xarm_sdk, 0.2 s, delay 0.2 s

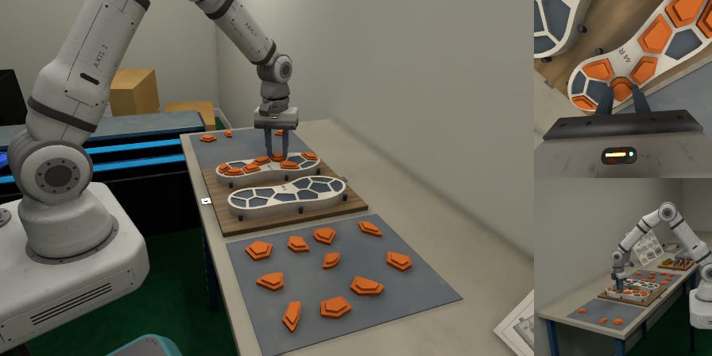R 582 3 47, 3 -6 -100, -63 77 -7, 33. Base. Camera 27 -656 456, 54 68 -50, 79 -61 2
arm.set_servo_cartesian([582.4, 3.2, 46.9, -176.2, -1.2, -141.0])
arm.set_gripper_position(252)
base.move(0.0, 0.0, 0.0)

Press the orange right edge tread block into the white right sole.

arm.set_servo_cartesian([583.9, 0.6, 29.4, -179.6, 0.0, -141.0])
arm.set_gripper_position(211)
